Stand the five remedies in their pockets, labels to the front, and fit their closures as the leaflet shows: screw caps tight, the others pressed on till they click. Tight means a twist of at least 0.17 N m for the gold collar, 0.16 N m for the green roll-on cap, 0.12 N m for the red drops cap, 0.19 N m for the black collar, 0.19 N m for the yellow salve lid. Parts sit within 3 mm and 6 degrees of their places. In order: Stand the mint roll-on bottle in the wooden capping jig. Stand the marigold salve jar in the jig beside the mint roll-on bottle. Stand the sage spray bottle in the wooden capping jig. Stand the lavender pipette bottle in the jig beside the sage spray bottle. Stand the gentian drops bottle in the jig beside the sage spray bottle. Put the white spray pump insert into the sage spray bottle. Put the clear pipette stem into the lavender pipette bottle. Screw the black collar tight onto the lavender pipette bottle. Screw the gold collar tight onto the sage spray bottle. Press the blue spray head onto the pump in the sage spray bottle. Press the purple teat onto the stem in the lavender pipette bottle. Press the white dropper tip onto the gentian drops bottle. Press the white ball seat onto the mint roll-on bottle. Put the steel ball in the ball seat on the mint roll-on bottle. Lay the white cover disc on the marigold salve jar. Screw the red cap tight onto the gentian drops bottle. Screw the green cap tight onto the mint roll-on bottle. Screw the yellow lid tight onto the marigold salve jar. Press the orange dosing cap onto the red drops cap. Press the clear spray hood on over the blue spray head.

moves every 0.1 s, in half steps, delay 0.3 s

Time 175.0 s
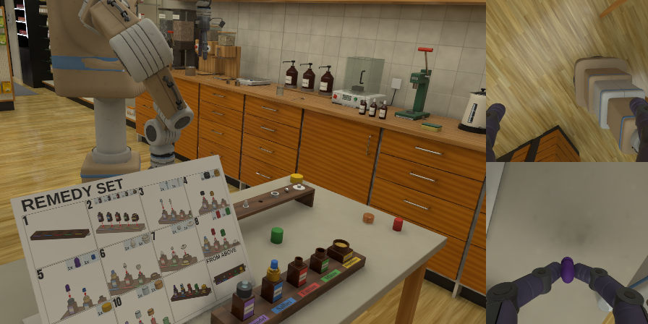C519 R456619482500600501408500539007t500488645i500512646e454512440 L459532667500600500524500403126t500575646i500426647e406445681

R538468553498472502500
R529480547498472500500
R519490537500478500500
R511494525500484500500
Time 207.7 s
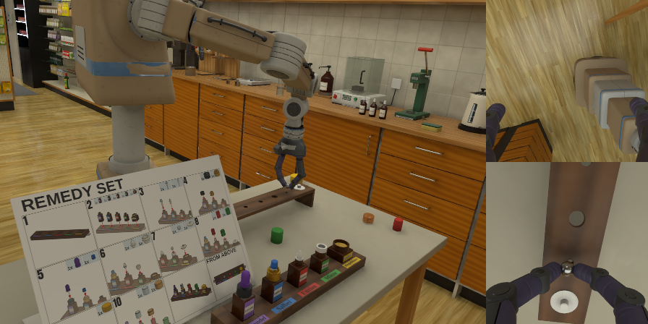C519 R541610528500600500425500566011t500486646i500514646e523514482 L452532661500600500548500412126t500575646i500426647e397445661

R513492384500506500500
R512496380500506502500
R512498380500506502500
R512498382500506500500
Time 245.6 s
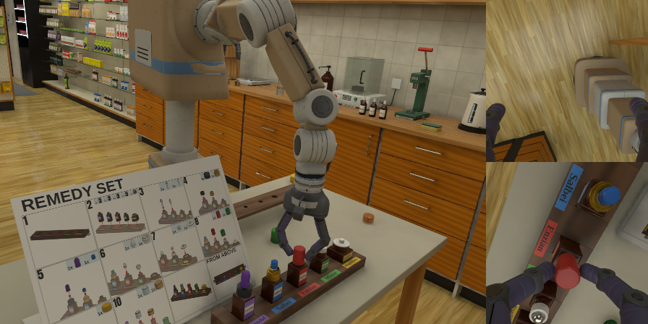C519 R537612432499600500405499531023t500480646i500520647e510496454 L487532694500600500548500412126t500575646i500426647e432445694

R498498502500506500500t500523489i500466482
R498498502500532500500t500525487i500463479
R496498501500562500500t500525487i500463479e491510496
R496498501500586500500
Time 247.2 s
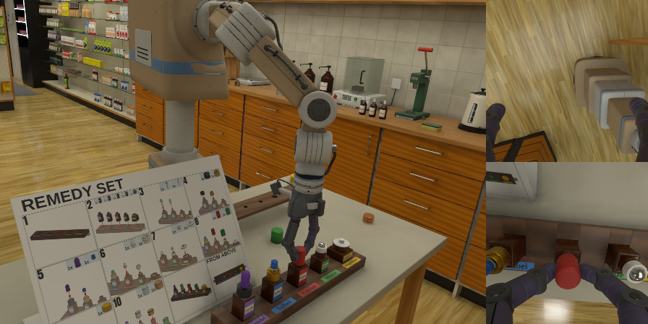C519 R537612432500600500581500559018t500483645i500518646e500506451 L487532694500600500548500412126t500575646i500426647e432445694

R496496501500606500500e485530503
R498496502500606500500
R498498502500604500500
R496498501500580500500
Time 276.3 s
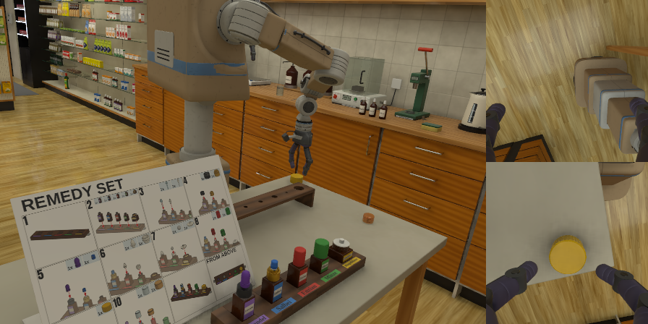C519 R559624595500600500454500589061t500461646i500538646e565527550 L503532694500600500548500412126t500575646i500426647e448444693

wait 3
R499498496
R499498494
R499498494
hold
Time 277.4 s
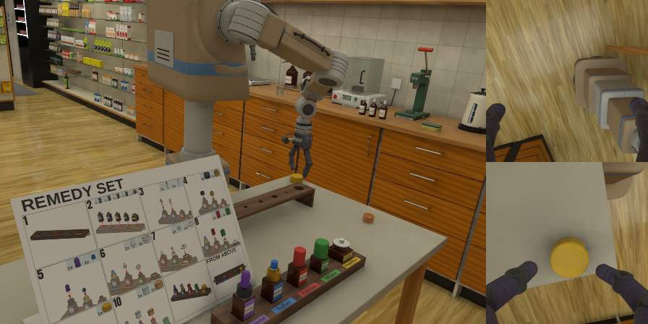C519 R559625594500600500455500589061t500461646i500538646e566527549 L503532694500600500548500412126t500575646i500426647e448445693

R496524497t500506499i500492499
R498516498t500504500i500496500
R498508498t500504500i500496500
Rt500504501i500496501
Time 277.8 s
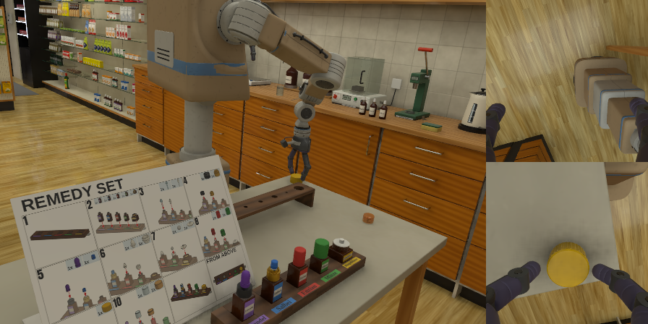C519 R558630595500600499455501589053t500465646i500534646e563530551 L503532694500600500548500412126t500575646i500426647e448445693

Rt500504501i500496501
Rt500502500i500496500
Rt500508497i500487496
Rt500514495i500478492
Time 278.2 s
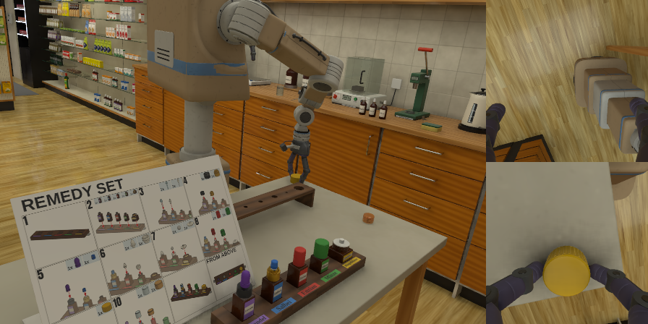C519 R558632595500600499455501589042t500470646i500529647e563531551 L503532694500600500548500412126t500575646i500426647e448445693

R498494498t500516495i500476492
R499480496500498500500t500517495i500476492
R500464490500496500500
R501446476502488500500
R501430455500476500500
R503426425500462502500
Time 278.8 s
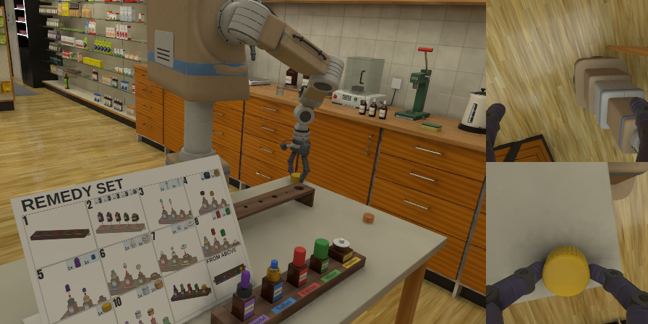C519 R558629594500600499454501589040t500470645i500527646e564529549 L503533694500600500548500412126t500575646i500426647e448445693

R506430399500450502500e540440412
R507444383498444502500
R507458375498440502500
R508472371498436502500
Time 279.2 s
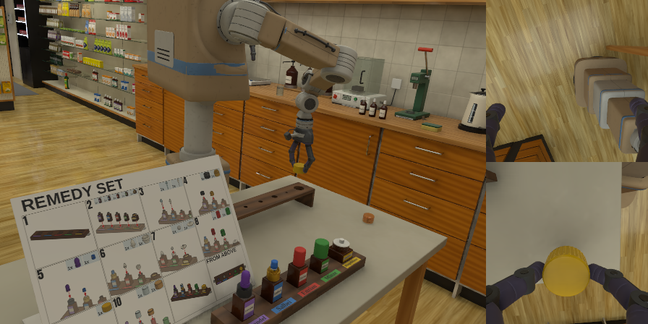C519 R559615583500600500436500577040t500471645i500527646e573518534 L503533694500600500548500412126t500575646i500426647e448445693

R508484369498436500500
R506492369500438500500
R506496371500440502500
R508498371498438502500
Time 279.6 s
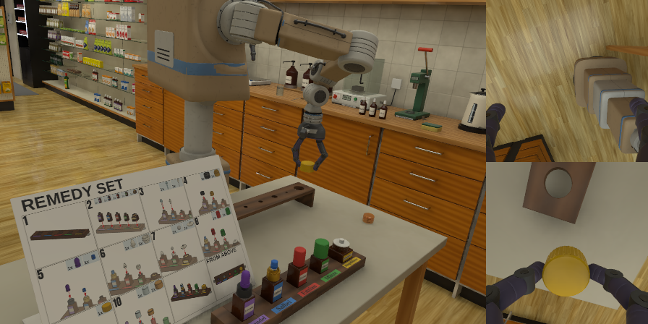C519 R561607552501600500406501534040t500471645i500527646e574511508 L503532694500600500548500412126t500575646i500426647e448445693

R507498373498438500500
R506498369498436500500
R506498371498438500500
R506498371500436500500
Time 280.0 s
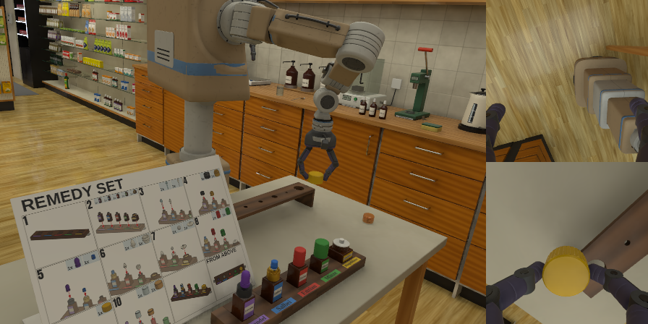C519 R563607527500600500400500495040t500471645i500527646e561507479 L503532694500600500548500412126t500575646i500426647e448445693

R505498373500436498500
R508496371498436498500
R507496375498438498500e429490465
R505498385498440500500e446494477
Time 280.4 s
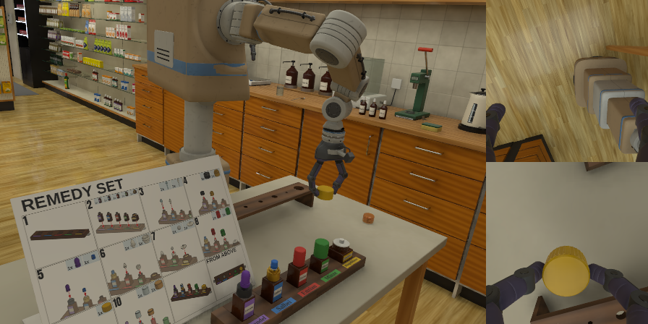C519 R565607496500600501416500445040t500471645i500527646e541503460 L503532694500600500548500412126t500575646i500426647e448445693

R505498395498444500500e462496486
R503504415498454500500
R502512437498466500500
R500516461498480500500
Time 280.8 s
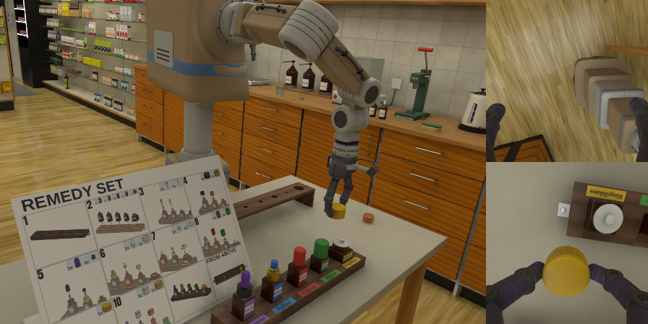C519 R566607472500600500444500417040t500471645i500527646e528501454 L503532694500600500548500412126t500575646i500426647e448445693

R500516482
R499508494500498498500
hold
hold
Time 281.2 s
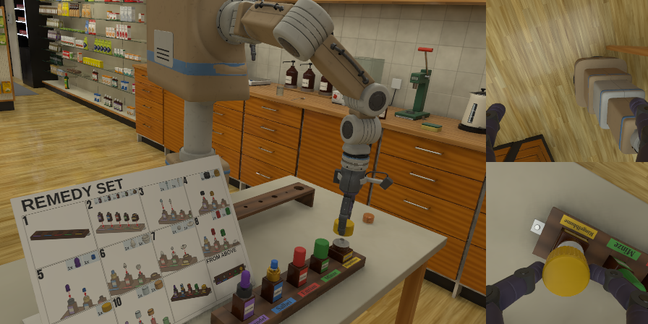C519 R567610460500600500463500407040t500471645i500527646e530501454 L503532694500600500548500412126t500575646i500426647e448445693

hold
R498498502
hold
R496500501
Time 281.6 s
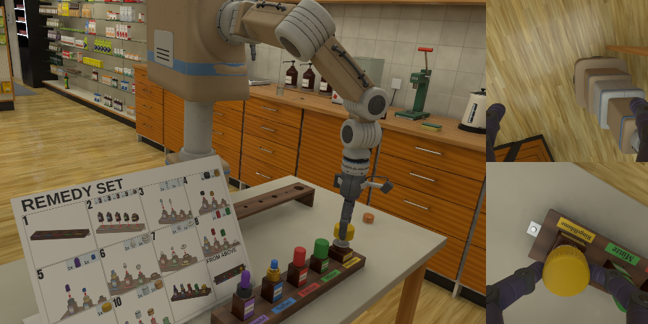C519 R567611460500600500463500407040t500471645i500527646e530501454 L503532694500600500548500412126t500575646i500426647e448445693

R495504505
R495510505
R496514501
R498516502
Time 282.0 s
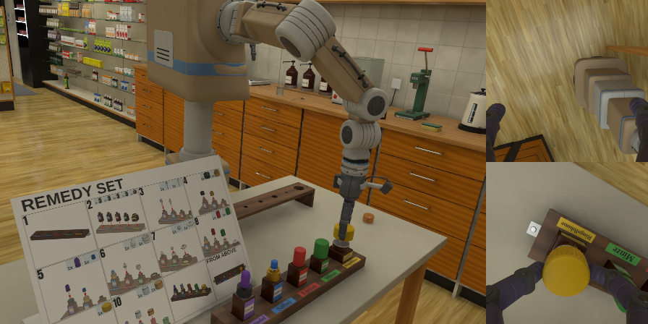C519 R567612460500600500463500407040t500471645i500527646e530501455 L503532694500600500548500412126t500575646i500426647e448445693

R496518501
R498514502
R498510500
R496506501500516500500
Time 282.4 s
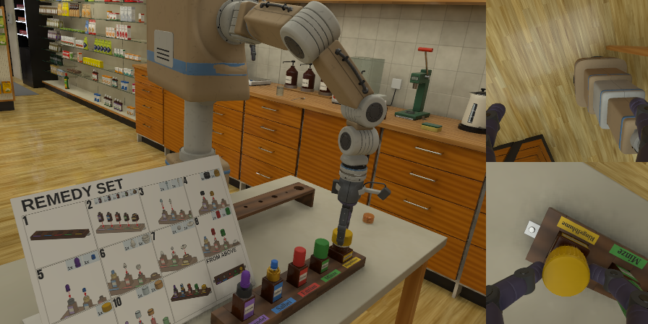C519 R567617460500600500463500407040t500471645i500527646e533502456 L503532694500600500548500412126t500575646i500426647e448445693

R496502501500548500500
R496500501500576500500
R496500501500598500500
R496502501500608500500
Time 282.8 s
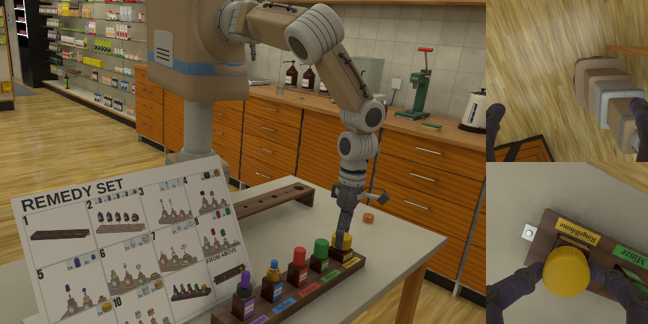C519 R567618460500600500449500414040t500471645i500527646e535503457 L503532694500600500548500412126t500575646i500426647e448444693

R496500501500610500500
R495500503500610500500
R495502503500610500500
R495500503500612500500
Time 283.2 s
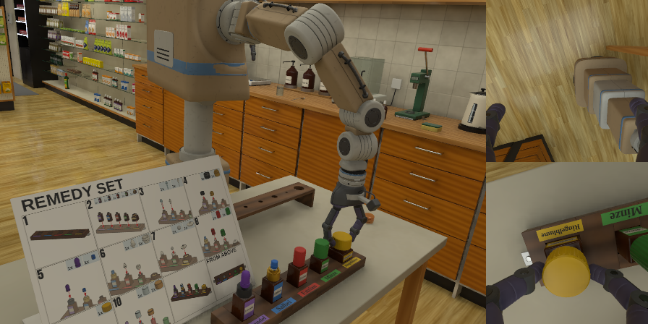C519 R567618460500600500401500484040t500471645i500527646e535503457 L503532694500600500548500412126t500575646i500426647e448444693

R495500503500612500500
R497502504500612500500
R497500504500612500500
R497500504502612500500
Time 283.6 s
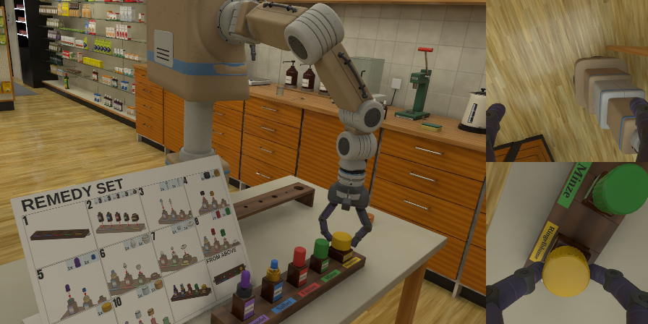C519 R567619460501600500416501553040t500471645i500527646e535503457 L503532694500600500548500412126t500575646i500426647e448444693

R497502504502610500500
R498500502500612500500
R498500502500614500500
R498500502500610500500
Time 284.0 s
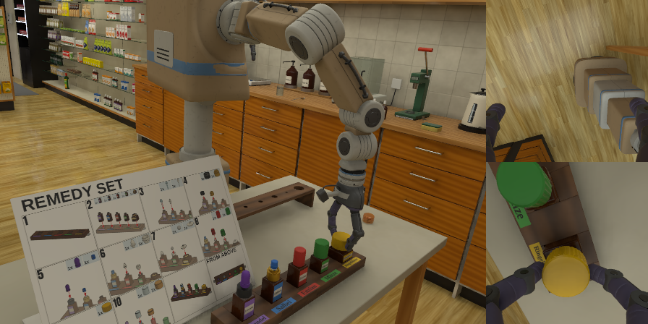C519 R567619461500600499494500600040t500471645i500527646e535503457 L503532694500600500548500412126t500575646i500426647e448444693

R498500502500610500500
R498502502500612500500
R498500502500614498500
R498500502500612498500
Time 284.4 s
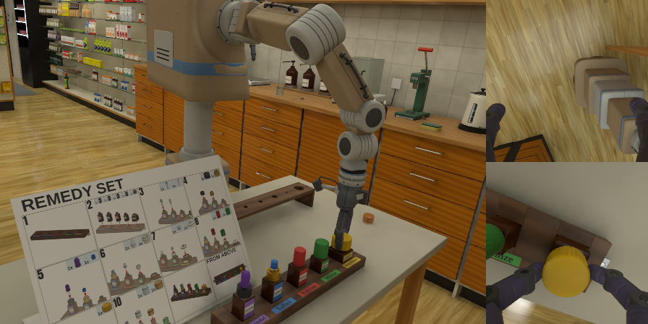C519 R567619461500600499561501580040t500471645i500527646e536503457 L503532694500600500548500412126t500575646i500426647e448444693

R498502502502610500500
R498500502502610500500
R498500502500610500500
R498500502500598498500
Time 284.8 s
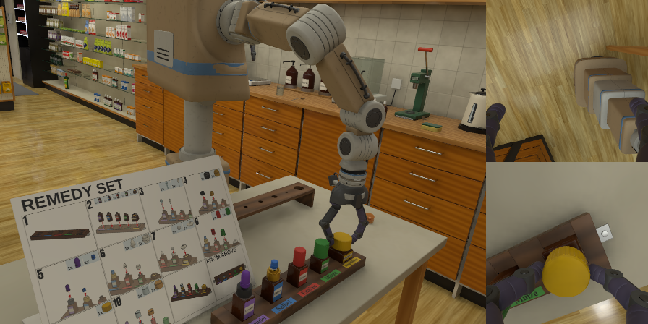C519 R567619460499600500600501508040t500471645i500527646e536503457 L503532694500600500548500412126t500575646i500426647e448444693

R498500502500570498500
R498500502500542500500
R498500502500518500500
hold
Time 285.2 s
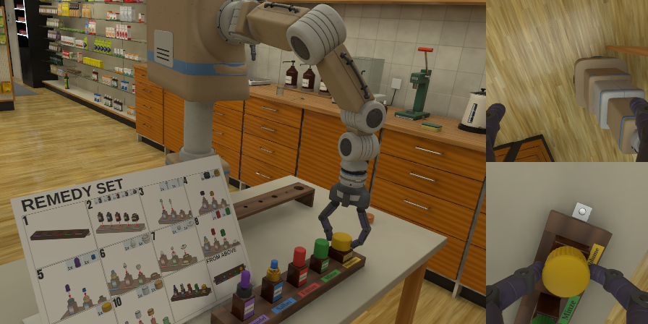C519 R567619460500600500580500440040t500471645i500527646e536503457 L503532694500600500548500412126t500575646i500426647e448444693

hold
R498500502500498500500t500513497i500482495
R498500502500496500500t500504499i500494499
R498500502500496500500t500499500i500501500
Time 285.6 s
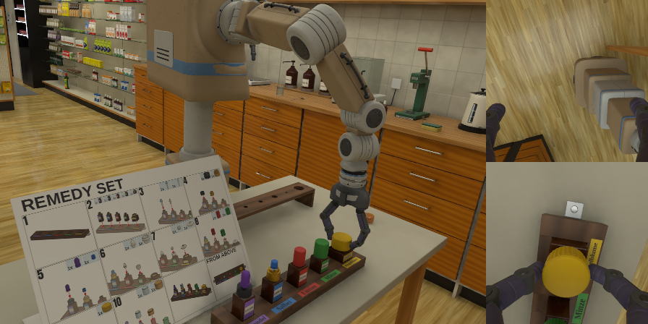C519 R567619460500600500577500437040t500471645i500527646e536503457 L503532694500600500548500412126t500575646i500426647e448444693

R498500502500492500500t500497500i500503500
R498500502500468500500t500495500i500504500
R496498501498440498500
R496496501498416498500t500499500i500503500
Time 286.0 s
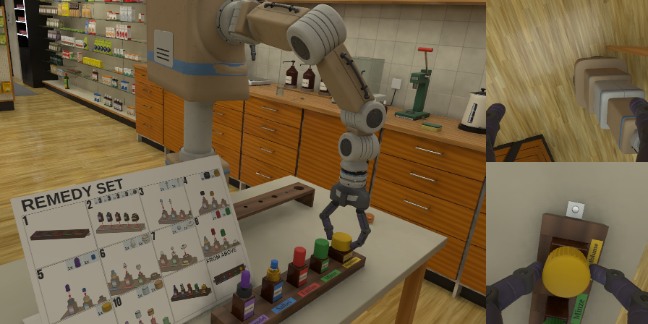C519 R567619460499600500582501442046t500468645i500530646e536503457 L503532694500600500548500412126t500575646i500426647e448444693

R498494502500402498500t500500501i500503500
R498494502500398500500t500499501
R498496502500398500500i500502501
R498496502500398500500
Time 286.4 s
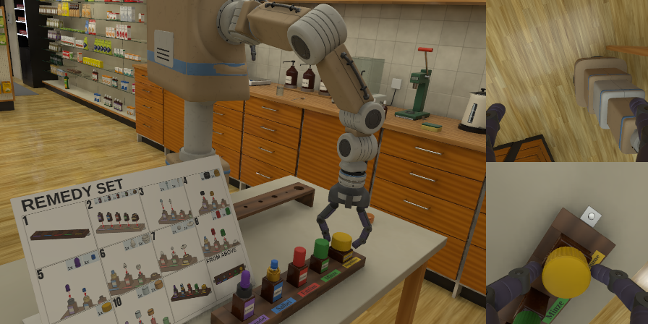C519 R567619460500600500600500494051t500466645i500533646e536502457 L503532694500600500548500412126t500575646i500426647e448444693

R496496499500398500500
R496496499500398500500
R498496502500396500500
R498496502498396500500
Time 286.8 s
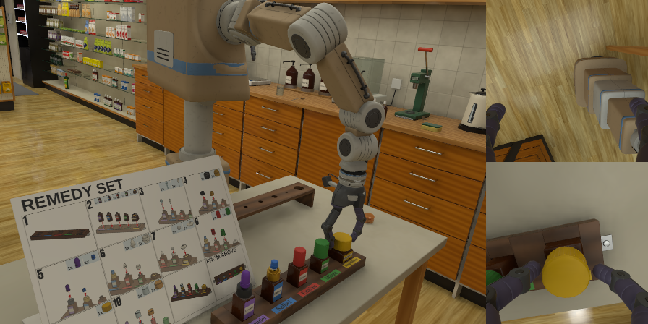C519 R567619460500600500576500565054t500465646i500535647e536502457 L503532694500600500548500412126t500575646i500426647e448444693

R498496502498396500500
R496496501500396500500
R496496501500394500500
R498496500500396500500
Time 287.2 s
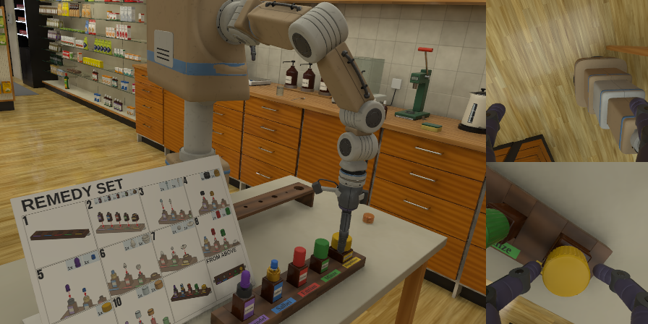C519 R567619461500600500498500600054t500465646i500535647e537502458 L503532694500600500548500412126t500575646i500426647e448444693

R498498500500398500500
R498498502500398500500
R498496502500398500500
R498496502500396498500
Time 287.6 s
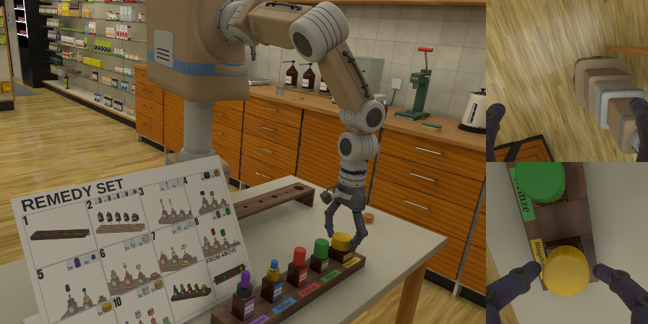C519 R567619460499600500434499575054t500465646i500535647e537502458 L503532694500600500548500412126t500575646i500426647e448444693

R496496499498398498500t500505500i500495500e496502499
R498496500498424500500
R498496502500450500500t500505500i500495500
R496498501500474500500t500505500i500494500
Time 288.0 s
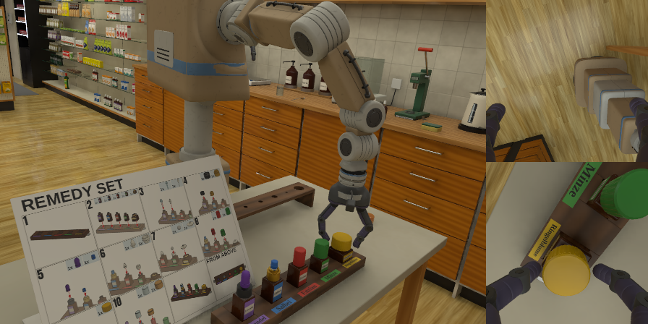C519 R567619460500600500400500508052t500466646i500534647e537501458 L503532694500600500548500412126t500575646i500426647e448445693

Rt500501500i500494500
Rt500501500i500498500
R498496502500506500500t500508498i500490497
R498498502500530500500t500515496i500481494
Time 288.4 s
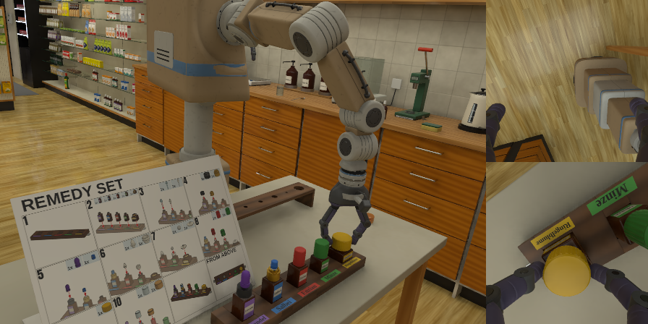C519 R567619460500600500401500484043t500470646i500529647e537501458 L503532694500600500548500412126t500575646i500426647e448445693

R498500502500560500500t500519494i500475491
R498498502500584500500i500476492
R498498502500598500500i500475492
R498498502500604500500
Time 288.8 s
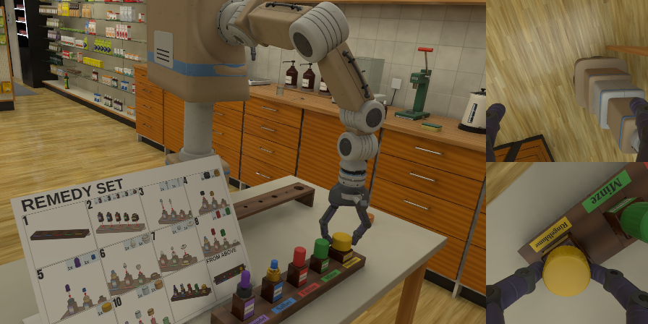C519 R567619460500600500400500507040t500471646i500528646e537502458 L503532694500600500548500412126t500575646i500426647e448445693

R498498502500606500500
R496498501500606500500
R496498501500606500500
R496498501500604500500
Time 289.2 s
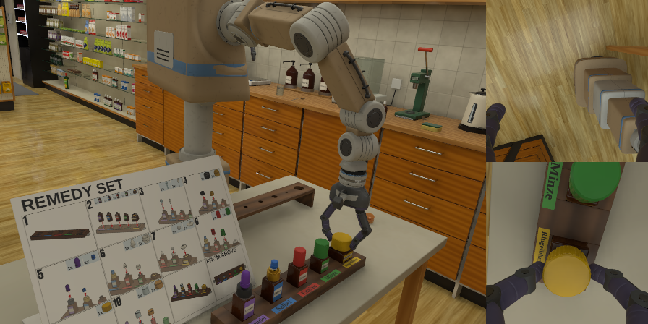C519 R567619460499600500432500574040t500471646i500528646e537502458 L503532694500600500548500412126t500575646i500426647e448445693

R498498502500604500500
R498498502500604500500e496506497 Le502498498
R496498501500604498500
R496498501500606498500
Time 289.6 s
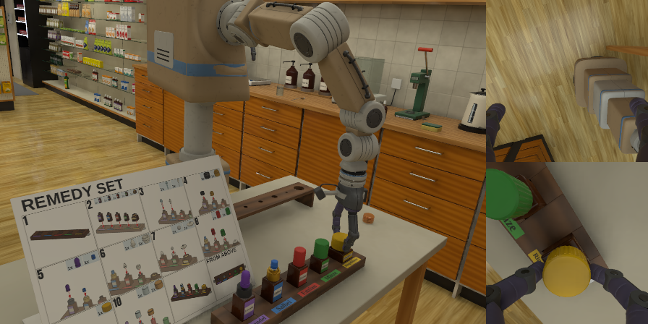C519 R567619460499600500505500600040t500471646i500528646e537502458 L503532694500600500548500412126t500575646i500426647e448445693

R496498501500606500500
R498498502500604500500
R498498502500604500500
R498498502502606500500
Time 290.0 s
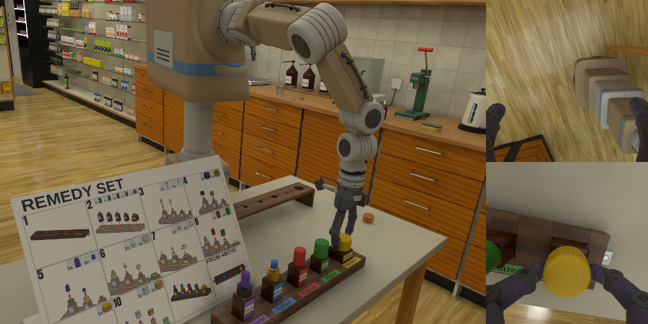C519 R567619460500600500575500567040t500471646i500528646e536502457 L503532694500600500548500412126t500575646i500426647e448445693

R498498502502606500500
R498498502500604500500
R498498502500600500500
R496498501500578500500
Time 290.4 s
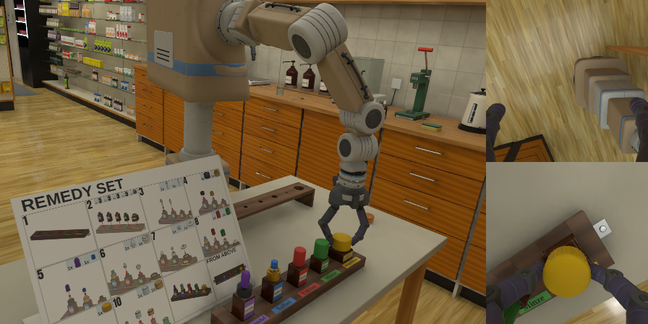C519 R567619460500600501600500494040t500471646i500528646e536502458 L503532694500600500548500412126t500575646i500426647e448445693

R496498501500552500500
R498498502500528500500
hold
hold
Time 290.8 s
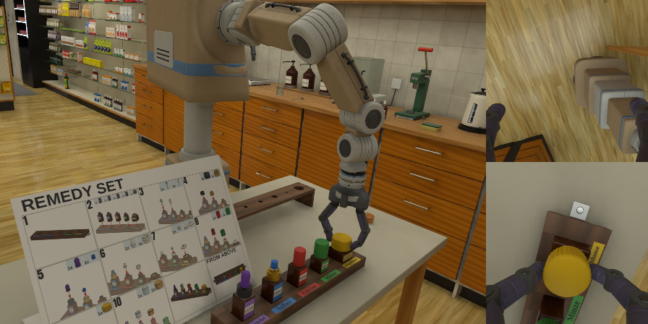C519 R567619460500600500579500439040t500471646i500528646e536502458 L503532694500600500548500412126t500575646i500426647e448445693

R497498504500496500500t500513497i500481495 Le502508509
R497498504500494500500t500504499i500493499
Rt500499500i500501500
R498498502500492500500t500497500i500502500
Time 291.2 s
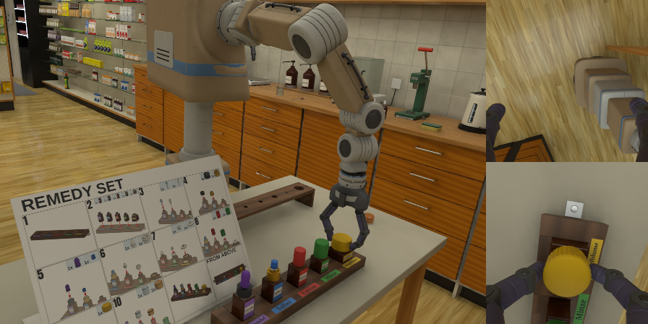C519 R567619460500600500577500437040t500471646i500528646e537502458 L503532694500600500548500412126t500575646i500426647e448445694

R498498502500466500500t500495500i500504500
R498496500500434498500t500493500i500505500
R496496499500410498500t500496501
R496496499500398500500i500502500
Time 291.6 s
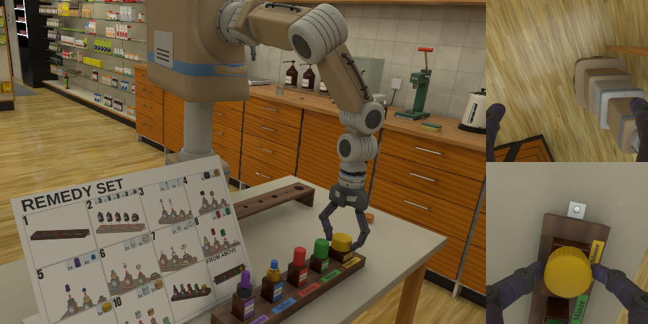C519 R567620461500600500584500446047t500468646i500532647e537502458 L503532694500600500548500412126t500575646i500426647e448446694

R498496502500392500500
R498496502500390500500
R500496502500388500500
R498496500498392500500
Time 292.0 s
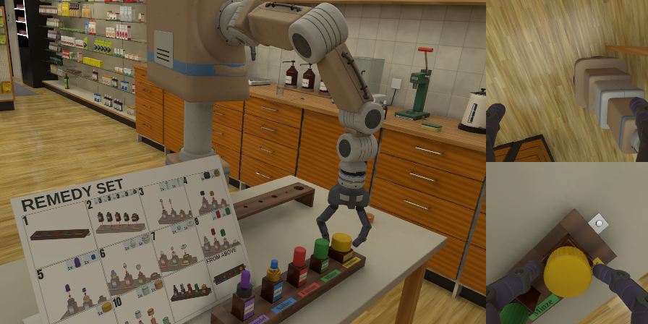C519 R567619460500600501599500517054t500464646i500535647e537502458 L503532694500600500548500412126t500575646i500426647e448446694

R496496499498390500500
R498496502500390500500
R498496502500390500500
R498496502500392500500
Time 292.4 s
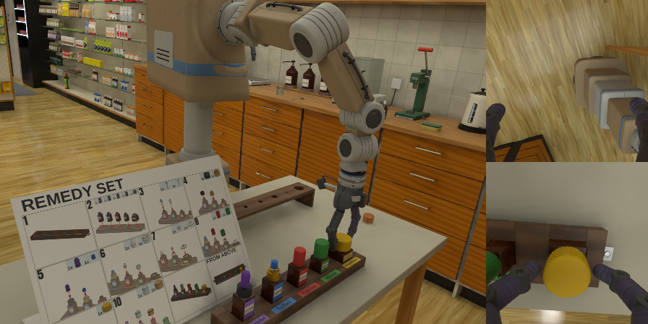C519 R567619460500600500554500584054t500464647i500535647e537502458 L503532694500600500548500412126t500575646i500426647e448446694

R496498499500392500500
R498498500500388500500
R498496502500392500500
R496496501500390500500
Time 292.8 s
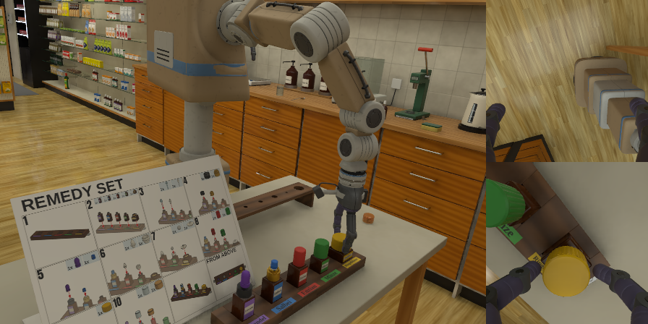C519 R567619460499600500474500597054t500464647i500535647e538502458 L503532694500600500548500412126t500575646i500426647e448446694

R498496502500390498500
R498496502500390498500
R498496500500392500500
R498498500498396500500t500506500i500495500
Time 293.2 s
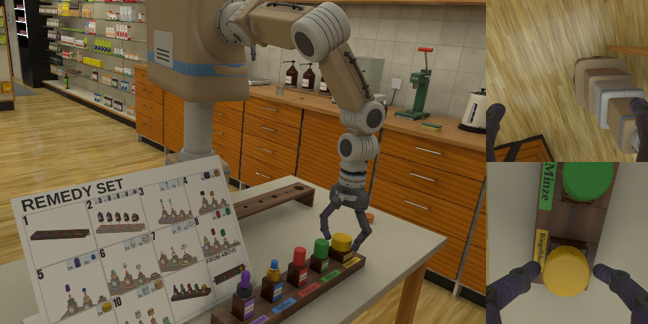C519 R567619461500600500407500536054t500464647i500535647e538501458 L503532694500600500548500412126t500575646i500426647e448446694

R496498501498416500500
R496496501500448500500t500506500i500495500
R496496499500474500500i500495500
Rt500501500i500495500
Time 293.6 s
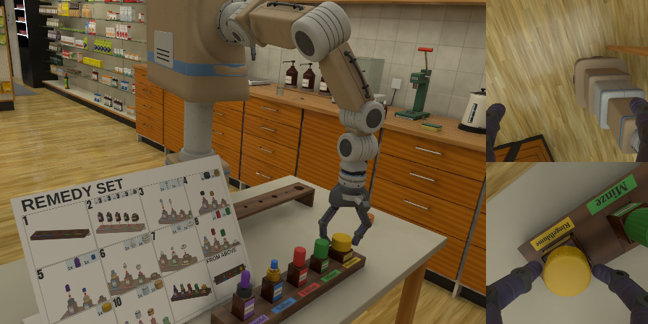C519 R567619461500600499404500473047t500469647i500532647e538501458 L503532694500600500548500412126t500575646i500426647e448446694

Rt500506498i500493498
R498498502500506500500t500517495i500479494
R498498502500532500500t500527490i500466486
R498498502500562500500t500529489i500462483
